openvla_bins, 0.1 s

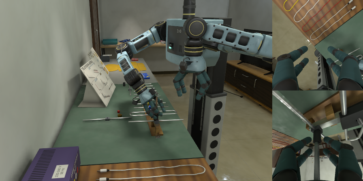R 113 114 1105, 59 80 -1, 42 -30 85, 30, tips 18 -23 131, 19 23 131, -19 23 131, -19 -23 131. L 192 8 779, 3 94 33, -82 -16 55, 50, tips 19 33 131, 19 -33 131, -19 -33 131, -19 33 131. Base. Camera 579, -1 -94 -33

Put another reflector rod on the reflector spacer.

125 124 128 128 128 128 113 128 128 128 128 128 128 128 128 128 128 128 128 128 128 128 128 128 128 114 128 128 128 128 128 128 128 128 128 128 128 128 128 128 128
